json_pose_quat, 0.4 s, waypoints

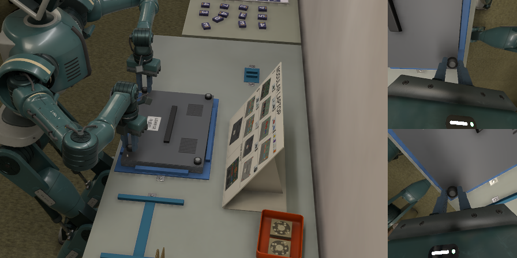R 317 -153 64, 0 0 -100, 94 -35 0, 24. L 303 160 64, 0 0 -100, -98 18 0, 24. Base. Camera 658 -1420 1220, -8 76 -64, 99 12 2
{"right": {"position": [0.317, -0.153, 0.064], "rotation": [0.001, 0.822, 0.569, 0.002], "gripper": 0.024}, "left": {"position": [0.303, 0.160, 0.064], "rotation": [0.000, 0.639, -0.769, -0.001], "gripper": 0.024}, "base": [0.000, 0.000, 0.000]}

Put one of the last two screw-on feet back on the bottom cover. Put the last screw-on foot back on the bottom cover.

{"right": {"position": [0.311, -0.164, 0.058], "rotation": [0.001, 0.814, 0.581, 0.002], "gripper": 0.022}, "left": {"position": [0.307, 0.173, 0.058], "rotation": [0.001, 0.673, -0.739, -0.001], "gripper": 0.021}}
